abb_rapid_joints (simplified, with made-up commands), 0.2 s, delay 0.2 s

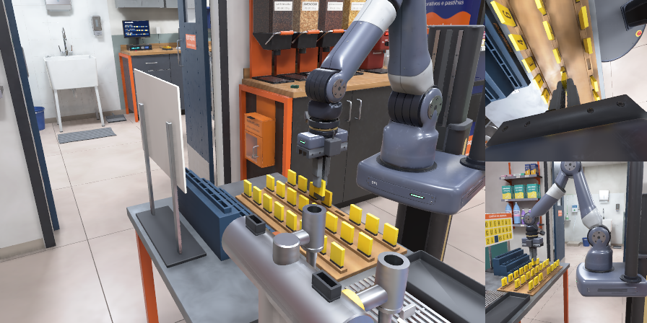R joints 8 27 107 0 47 -83, 415 -51 921, -1 0 -100, -96 26 1, 7. Torso joints 501. Base. Camera 1112 414 1281, -65 -68 -35, -72 69 -1
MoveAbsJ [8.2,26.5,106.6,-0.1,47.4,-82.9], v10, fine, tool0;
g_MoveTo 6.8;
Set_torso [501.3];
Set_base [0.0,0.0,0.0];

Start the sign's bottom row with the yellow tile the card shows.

MoveAbsJ [10.8,37.9,87.9,0.2,54.2,-86.2], v400, fine, tool0;
g_MoveTo 0.3;
Set_base [0.1,-0.1,0.0];
